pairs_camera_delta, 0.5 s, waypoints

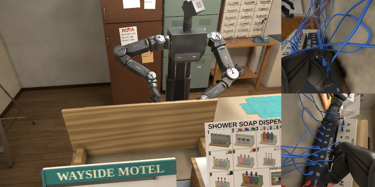R 84 82 1407, -41 90 -12, 81 30 -51, 16, tips 14 19 90, 14 60 91, 5 37 62, -9 34 55, -18 33 50. L 328 224 1377, 6 97 -24, 99 -3 12, 4, tips 13 -26 91, 23 -47 92, 6 -38 52, -8 -37 46, -19 -36 43. Base. Camera 1019, -4 -84 -54

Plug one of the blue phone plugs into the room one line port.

R: position x=+0 y=+0 z=+0 rotation rx=+0.0 ry=+0.0 rz=+0.1 grip=-1 thumb thumb_x=+0 thumb_y=+0 thumb_z=+0 index index_x=+0 index_y=+0 index_z=+0 middle middle_x=+0 middle_y=+0 middle_z=+0 ring ring_x=+0 ring_y=+0 ring_z=+0 little little_x=+0 little_y=+0 little_z=+0 | L: position x=+2 y=-1 z=-2 rotation rx=-2.2 ry=-11.9 rz=+5.3 grip=-4 thumb thumb_x=+4 thumb_y=-22 thumb_z=-12 index index_x=-3 index_y=+19 index_z=-13 middle middle_x=+0 middle_y=+1 middle_z=+1 ring ring_x=+0 ring_y=+0 ring_z=+0 little little_x=+0 little_y=+0 little_z=+0 | base forward=+0 left=+0 turn_left=+0.0
